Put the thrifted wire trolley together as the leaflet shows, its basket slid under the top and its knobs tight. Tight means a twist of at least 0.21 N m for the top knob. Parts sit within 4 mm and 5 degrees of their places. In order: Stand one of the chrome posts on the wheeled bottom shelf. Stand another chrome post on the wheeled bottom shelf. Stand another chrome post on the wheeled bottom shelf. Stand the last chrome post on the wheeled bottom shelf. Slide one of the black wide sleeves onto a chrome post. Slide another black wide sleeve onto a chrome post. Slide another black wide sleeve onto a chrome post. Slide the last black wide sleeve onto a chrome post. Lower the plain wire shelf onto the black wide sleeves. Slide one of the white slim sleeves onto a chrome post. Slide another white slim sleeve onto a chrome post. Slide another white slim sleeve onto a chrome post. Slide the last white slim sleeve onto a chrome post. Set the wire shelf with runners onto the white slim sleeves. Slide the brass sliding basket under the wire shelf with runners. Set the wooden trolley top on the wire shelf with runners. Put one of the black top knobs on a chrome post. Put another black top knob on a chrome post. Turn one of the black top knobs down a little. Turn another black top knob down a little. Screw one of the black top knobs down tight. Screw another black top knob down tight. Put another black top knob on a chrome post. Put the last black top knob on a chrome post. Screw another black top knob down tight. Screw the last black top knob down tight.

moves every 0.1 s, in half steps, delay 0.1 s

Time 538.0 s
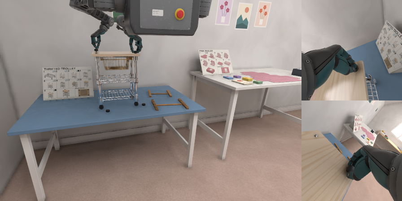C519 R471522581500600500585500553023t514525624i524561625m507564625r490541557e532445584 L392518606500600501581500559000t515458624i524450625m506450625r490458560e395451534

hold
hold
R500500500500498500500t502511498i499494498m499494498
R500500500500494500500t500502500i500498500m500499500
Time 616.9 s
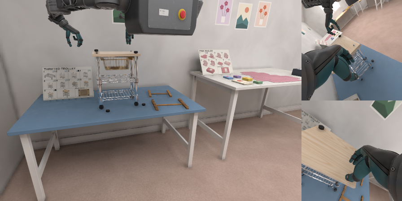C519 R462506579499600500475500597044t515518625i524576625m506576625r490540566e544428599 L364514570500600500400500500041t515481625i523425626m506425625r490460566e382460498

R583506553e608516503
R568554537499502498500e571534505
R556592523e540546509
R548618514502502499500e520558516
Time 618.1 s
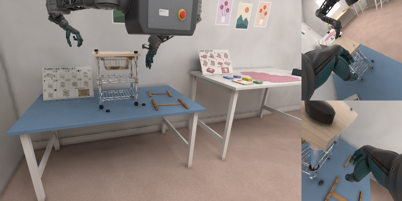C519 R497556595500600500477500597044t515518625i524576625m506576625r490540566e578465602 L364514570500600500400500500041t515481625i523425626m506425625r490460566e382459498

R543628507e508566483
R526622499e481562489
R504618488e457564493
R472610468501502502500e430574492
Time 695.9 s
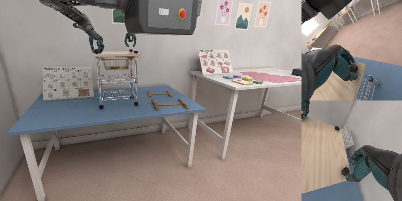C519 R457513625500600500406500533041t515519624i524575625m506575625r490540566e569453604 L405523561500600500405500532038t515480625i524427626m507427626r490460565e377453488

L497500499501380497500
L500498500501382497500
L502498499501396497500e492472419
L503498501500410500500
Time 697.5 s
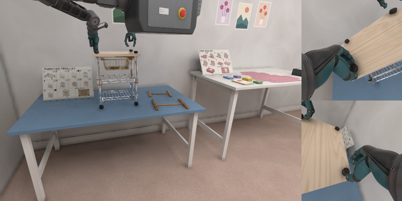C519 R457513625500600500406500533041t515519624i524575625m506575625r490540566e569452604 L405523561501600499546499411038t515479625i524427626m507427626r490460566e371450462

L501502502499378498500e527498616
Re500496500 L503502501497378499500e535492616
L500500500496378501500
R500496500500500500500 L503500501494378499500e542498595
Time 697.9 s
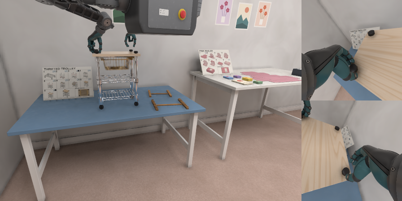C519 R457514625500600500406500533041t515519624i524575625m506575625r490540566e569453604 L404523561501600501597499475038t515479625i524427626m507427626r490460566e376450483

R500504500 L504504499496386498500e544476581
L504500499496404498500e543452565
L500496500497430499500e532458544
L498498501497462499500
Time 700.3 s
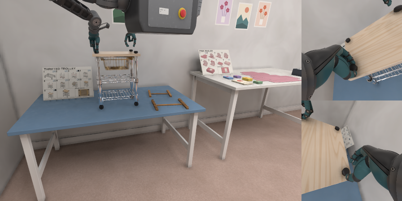C519 R457513625500600500406500533041t515519624i524575625m506575625r490540566e569452604 L405523561499600499535499406022t515472624i524435626m505435625r490459558e373441463

L498496501502572499500
L498496501502562499500r500499499
L497496502500558500500
L498496504500558500500e494528499
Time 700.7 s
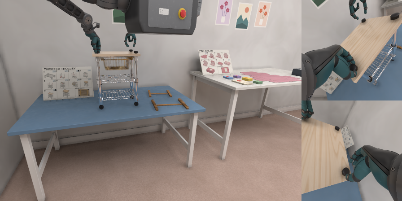C519 R457513625500600500406500533041t515519624i524575625m506575625r490540566e569452604 L405524561500600500485500401022t515472624i524435626m505435625r490458557e373440458

L499496503503554501500e491550494
L498496501503548501500t499484495r500499499
L498494501500532500500
L499494503500514500500
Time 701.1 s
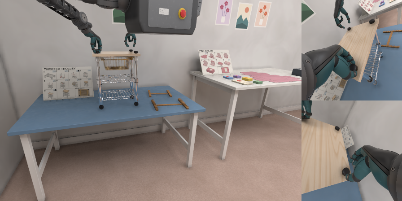C519 R457513625500600500406500533041t515519624i524575625m506575625r490540566e569452604 L405524561500600500451500413022t516473624i524435626m505435625r490457556e372447458

hold
hold
hold
L498496501t500490498i499506499m500504499
L498496501500496500500t500498500i500501500m500501500
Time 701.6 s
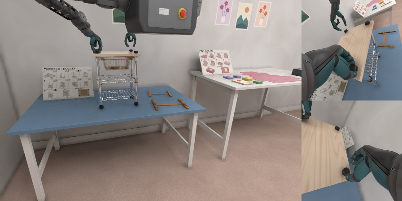C519 R457513625500600500406500533041t515519624i524575625m506575625r490540566e569452604 L405524561500600500446500416023t515473624i524435626m505435625r490456555e371448459

L498496501500492500500t500502500i500498500m500498500
L498496501500484500500t500503500i500496500m500496500
L499500498500466500500t500505500i500493500m500494500r500501502
L501504497498448501500t500505500i500494500r500502505
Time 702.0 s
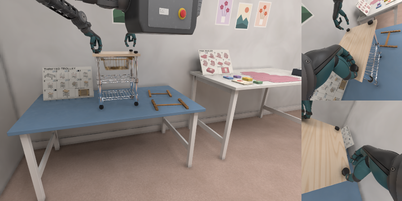C519 R457513625500600500406500533041t515519624i524575625m506575625r490540566e569452604 L404523561500600500453500412029t515476624i524432626m505432625r490456555e372447458

L501504497499440498500t500502500m501497500r500503506e501502490
L502500499499436498500i500499499r500502507e497528488
L500502500499426498500r500501505e495550496
L500500500500420500500m500499500r500500504e497556509
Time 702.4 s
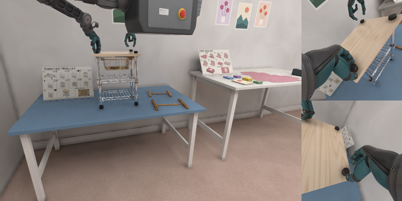C519 R457514625500600500406500533041t515519624i524575625m506575625r490540566e569452604 L405523561500600499493499400036t515479624i524427625m506428625r490460563e371447456

L498500501503420501500e497550521
L498500501503428501500
L500498500500444500500
L501500502500470500500
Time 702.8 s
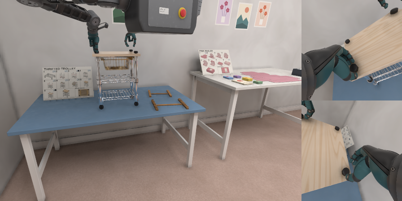C519 R457513625500600500406500533041t515519624i524575625m506575625r490540566e569451604 L404523561500600501543501410037t515479624i524427625m506428625r490460566e371456459

hold
hold
hold
Lt500496500i500503500m500504500
L500500500500502500500t500495500i500504500m500505500
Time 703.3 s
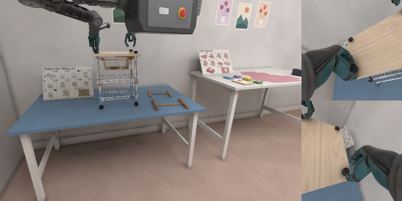C519 R457513625500600500406500533041t515519624i524575625m506575625r490540566e569452604 L405523561500600501550501414037t515479624i524427625m506427625r490460566e371457462

Lt500495500i500504500m500505500
L499500498500504500500t500496500i500504500m500505500
Lt500501500i500504500m500505500
Li500504500m500505500
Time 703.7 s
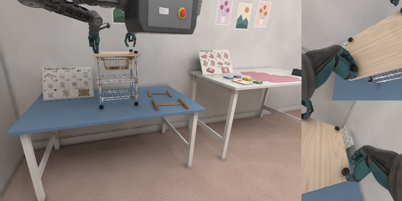C519 R457513625500600500406500533041t515519624i524575625m506575625r490540566e569452604 L405523561500600501549500413027t515475625i524432625m506433625r490460566e371457461

L498500501500502500500i500504500m500500499
L500500500498506501500t500489498i499503499m500504498r500500499
L500500500500516500500t501482496i499506498m500507497r500500497
L500500500500530500500t501480495i499507498m500509497
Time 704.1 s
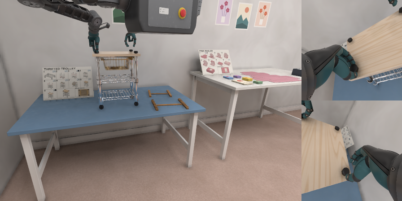C519 R457513625500600500406500533041t515519624i524575625m506575625r490540566e569452604 L404523561500600500547500412025t515475624i524435625m506435625r490460566e371457461

L500500500500554500500t501480494i499509497r500500497
Re502500499 L500500500498574501500t501480494i498510497m499510496r500500497e501482468
L500500500500582500500t501480494
L500500500500578500500t502477493i498511497m499512496r500500497
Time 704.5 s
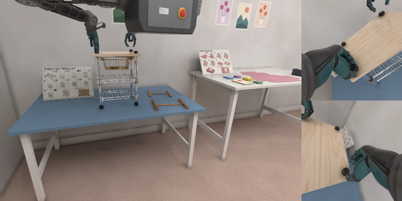C519 R457513625500600500406500533041t515519624i524575625m506575625r490540566e569452604 L405523561500600499515500401022t516473624i524435625m506436625r490459562e371455456

L500500500502572499500t502474491i498513496m500513495r500499497
L500498500502566499500t502473490i498514495
R500500500 L500498500500562500500r500499498e499502513
Re498506501 L501498502501558502500t500479494i499511497m500510496r500499498
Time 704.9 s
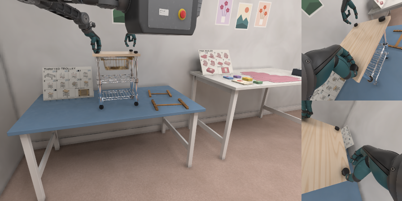C519 R457513625500600500406500533041t515519624i524575625m506575625r490540566e569452604 L404523561500600500466500406021t516472624i523435625m506437625r490459558e371455454

L501498502501556502500t499482494i499510497m500509496
L502498499500556500500r500499499
L502498499500556500500t498481494r500499499e500508536
L500498500500556500500t498478493i499512496m500511495
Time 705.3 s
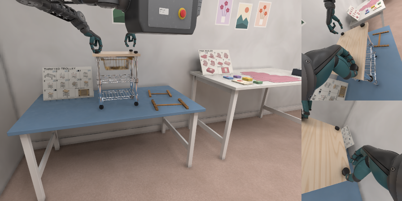C519 R457514625500600500406500533041t515519624i524575625m506575625r490540566e569452604 L405523561500600500433500426022t517472624i524434625m506437625r490458556e371457459

L500498500500558500500t498475492i499513496m500511495
L500498500500558500500t498473490i498514495m500513494
L500498500500556500500
L502498499501542502500t496473490e506500537
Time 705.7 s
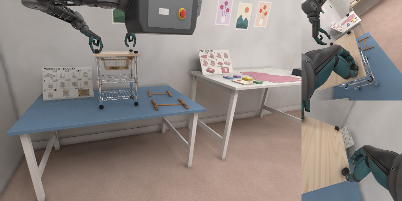C519 R457513625500600500406500534041t515519624i524575625m506575625r490540566e569452604 L405523561500600500410500457021t518472624i524435625m505438625r490457555e372459467

L502498499500530500500
L499500498500488500500
Lt493473490m500511495
hold
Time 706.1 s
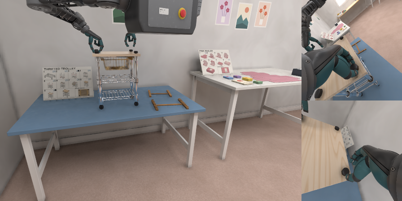C519 R457513625500600500406500533041t515519624i524575625m506575625r490540566e569452604 L405523562500600500404501473021t520472624i523434625m505438625r490457555e372459471

hold
hold
Lt494474490i499514496
L500498500500508500500
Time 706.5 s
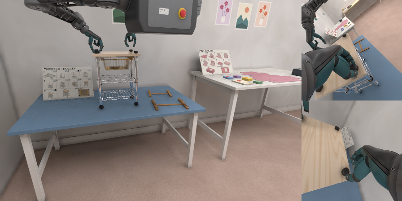C519 R457513625500600500406500533041t515519624i524575625m506575625r490540566e569452604 L405523561500600500406500466021t517472624i523434625m505437625r490457555e372459469

L500498500498520501500
L500498500498530501500
L500498500500534500500
L499498498500528500500
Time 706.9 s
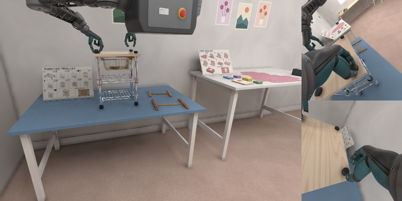C519 R457513625500600500406500534041t515519624i524575625m506575625r490540566e569452604 L405523561500600500403500477021t517472624i524434625m505438625r490457555e372459472

L501498497500516500500
hold
Lt497475491i498516495
hold
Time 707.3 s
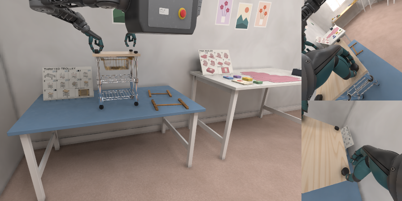C519 R457513625500600500406500533041t515519624i524575625m506575625r490540566e569452604 L404523562500600500401500488020t514471624i524433625m505439625r490457555e373460475

hold
L499500498500500500500
Lt503477492i498516494
hold
Lt505478492i498517494
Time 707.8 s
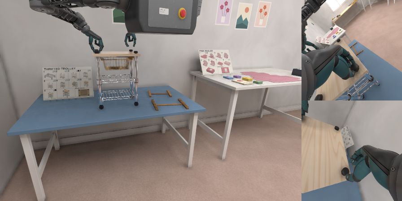C519 R457513625500600500406500533041t515519624i524575625m506575625r490540566e569452604 L405523562500600500401500488018t510469623i524434625m505440624r490457555e373460475

Lt503485496i499511497m500507497
L499498496498502501500t500496499i500503499m500501499
Lt499501500i500498500m500498500
Lt499503500i500496500m500496500
L499500496t500506500i500494500m500492500r500501501
Lt504511500i499490500m500487500r500501505
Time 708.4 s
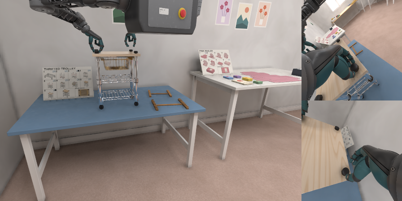C519 R457513625500600500406500533041t515519624i524575625m506575625r490540566e569452604 L404523561500600500401500489024t509472623i524431625m505436625r490457555e373460475

Lt505509501i500495500m501487500r500503506
Lt504505501i500499500m501494500r500502507
Lm501500500r500501505
Lt502500500r500500504
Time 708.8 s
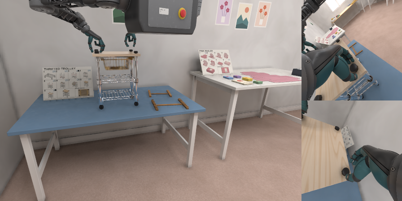C519 R457513625500600500406500533041t515519624i524575625m506575625r490540566e569452604 L404523561500600500401500489043t513482624i524425625m506423625r490460563e373460475

hold
hold
L500498500r500500501
hold
hold
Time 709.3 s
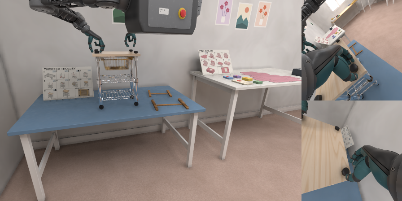C519 R457513625500600500406500533041t515519624i524575625m506575625r490540566e569452604 L404523561500600500401500489041t515481624i524425625m506425625r490460566e373460475

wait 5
L500492500500502500500t500502500i500497500m500497500
L498484501
L498472501i500498500
L500466500
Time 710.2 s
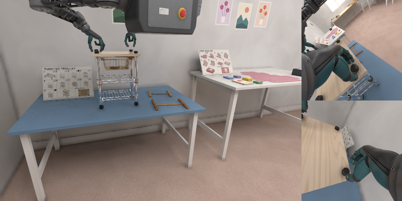C519 R457513625500600500406500533041t515519624i524575625m506575625r490540566e569452604 L404521561500600500401500490045t515483624i524423625m506423625r490460566e373460475

L500468500
L500478500
L500488500
hold
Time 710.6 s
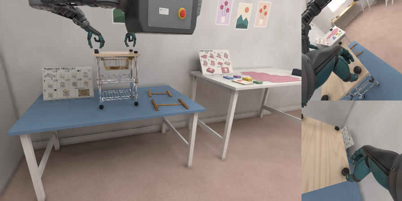C519 R457513625500600500406500533041t515519624i524575625m506575625r490540566e569452604 L404516561500600500401500490046t515483624i524423625m506422625r490460566e373458475

hold
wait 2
L499506498t500497500i500501500m500501500
L501514497t501488498i499506499m500505499r500500498
L501522497t500496500i500502500m500501500r501500500
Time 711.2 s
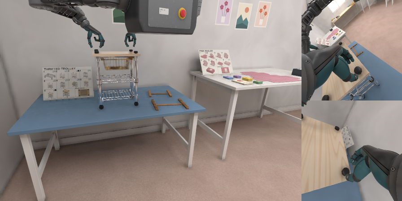C519 R457513625500600500406500533041t515519624i524575625m506575625r490540566e569452604 L404515561500600500401500490045t515483624i524423625m506422625r490460566e373458475

L501526497t501487498i499507499m500506499r500500498
L500526500t500500501i500501500m500501500r500500501
L500524500t499505501i500499501m500501501e501500504
L498520501e501498504
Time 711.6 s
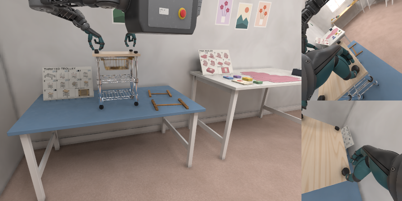C519 R457513625500600500406500533041t515519624i524575625m506575625r490540566e569452604 L404520561500600500401500490029t516472623i523429625m506427624r490460565e373460475

L498514501e501504502
Lt500502500e501506497
hold
hold
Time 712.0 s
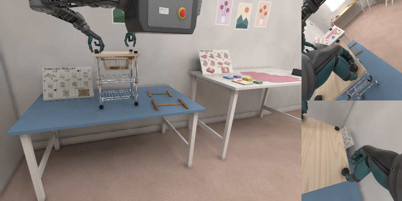C519 R457513625500600500406500533041t515519624i524575625m506575625r490540566e569452604 L404523561500600500401500490039t515480624i524426626m506426625r490460566e373460475

hold
L500500500
Lt500495500i500507500m500505500
hold
Lt500495500i500507499m500505500
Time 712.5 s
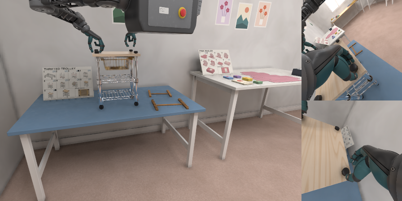C519 R457513625500600500406500533041t515519624i524575625m506575625r490540566e569452604 L404523561500600500401500490037t515479624i524427626m506427625r490460566e373460475

L500500500500502500500t500496500i500507499m500505500
Lt500496500i500502500m500505500
L500500500500502500500t500496500i500501500m500506500
Lt500496499i499504499m500503499
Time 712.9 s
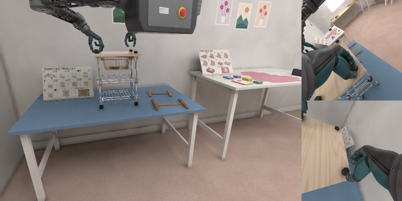C519 R457513625500600500406500533041t515519624i524575625m506575625r490540566e569452604 L404523561500600500400500491026t515474625i524433626m506433626r490460566e373460475

L497500499500502500500t501486496i499509497m500507497r500500498
L497500499500508500500t502480493i499512496m499510495r500500497
L500500500500522500500t502481494i499511497
L500500500500532500500t502479493i498512496m499511495r500500497
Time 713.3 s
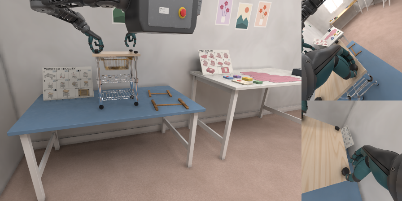C519 R457513625500600500406500533041t515519624i524575625m506575625r490540566e569452604 L404523561500600500400500495022t515471624i524434625m506434625r490460564e373460476

L500498500500536500500t501481494i498511497m500510496r500500497
L500498500500528500500t500478493i498513496m500510496
Lt499476491i498515495m500511495r500500497
Lt498474490
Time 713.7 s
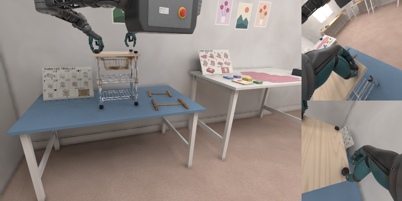C519 R457513625500600500406500534041t515519624i524575625m506575625r490540566e569452604 L405523561500600500401500515022t519472624i524434625m505436625r490460561e375461481

Lt497474490r500499497
Lt496475491i498516495
hold
Lr500499498
hold
Lt495475490r500499499
L499500498500502500500
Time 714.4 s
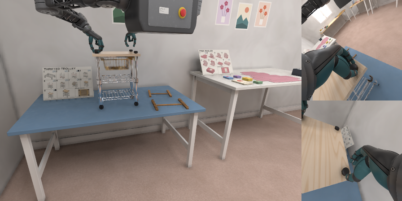C519 R457513625500600500406500533041t515519624i524575625m506575625r490540566e569452604 L404523561500600500401500515021t518471624i523434625m505436625r490458556e375461482

L499500498500506500500
L499500498500510500500
L499500498500514500500t494475491m501511496r500499500
L499500498500514500500e503490512
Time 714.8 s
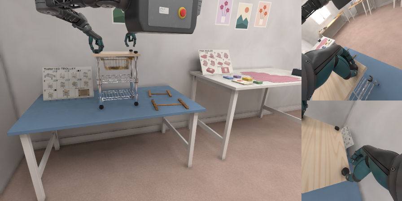C519 R457513625500600500406500533041t515519624i524575625m506575625r490540566e569452604 L404523561500600500402500519021t518471624i523434625m505436625r490457556e375461482

hold
hold
Lt492475490
hold
hold
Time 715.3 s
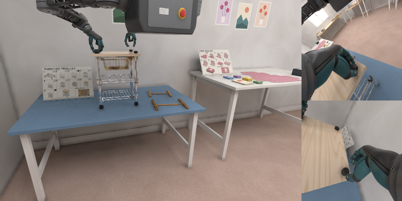C519 R457513625500600500406500533041t515519624i524575625m506575625r490540566e569452604 L404523561500600500403501523022t518471624i523434625m505436625r490457556e376460484

Lt495487496i499508498m500506498
Lt501500500i500501500m500501500
Lt500502500i500498500m500498500
Lt500504500i500496500m500496500
L499500498t498509500i500491500m501490500r500501502
Lt497509500m501490500r500501505
Lt497506500i500496500r500501505
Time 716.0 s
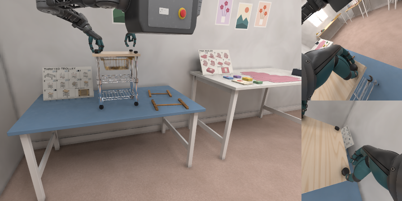C519 R457513625500600500406500533041t515519624i524575625m506575625r490540566e569452604 L404523561500600500403500524031t518476624i523429626m505431625r490457556e376460484

Lt498502500m501498500r500501505
Lm500501500r500501505
L500498500i500501500r500502504
Lm500501500r500501503
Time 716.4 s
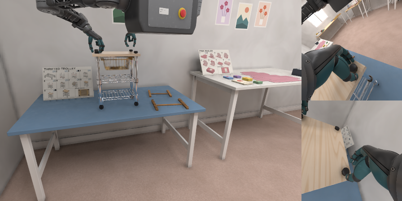C519 R457513625500600500406500533041t515519624i524575625m506575625r490540566e569452604 L404523561500600500403500524043t516482624i523424626m506424625r490458563e376460484

hold
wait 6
R520498501 L500492500
R543496503 L500480500
R580492504500502500500 L497466495
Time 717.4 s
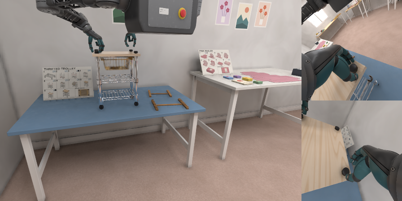C519 R458513625500600500406500533041t515519624i524575625m506575625r490540566e570452604 L404523561500600500403500524042t516482624i523425626m506425625r490459566e376460484

R607490505500504500500 L487458484
R629488505 L463458462500502500500
R637490507499504498500 L439464442500504500500
R640492508 L419474419498506501500e482488426
